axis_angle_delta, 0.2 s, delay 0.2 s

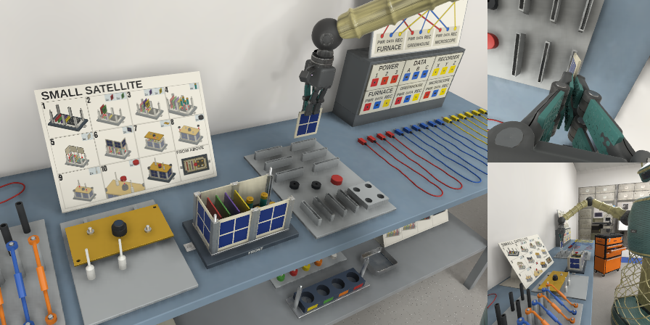R 747 -484 955, 1 0 -100, 89 -46 1, 2. Camera 333 580 1518, 42 -70 -57, -82 -56 9

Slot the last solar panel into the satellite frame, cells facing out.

position: -0.3 1.0 9.2; rotation: 0.00 0.19 0.98 2.6; gripper: 0.0
